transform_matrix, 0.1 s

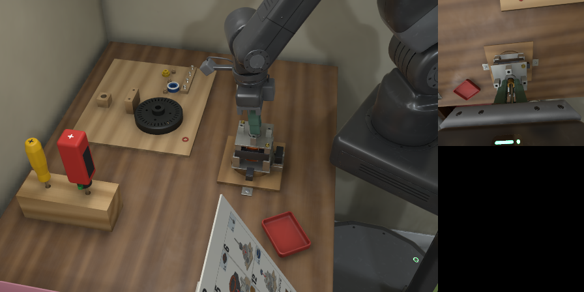R 313 210 920, -12 -5 -99, 43 -90 0, 14. Camera -86 896 1633, 42 -58 -70, -81 -59 1
matrix: 0.893 0.432 -0.124 0.313 0.428 -0.902 -0.054 0.210 -0.136 -0.005 -0.991 0.920; gripper: 0.014

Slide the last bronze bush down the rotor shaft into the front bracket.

matrix: 0.893 0.432 -0.127 0.312 0.428 -0.902 -0.057 0.210 -0.139 -0.003 -0.990 0.924; gripper: 0.011
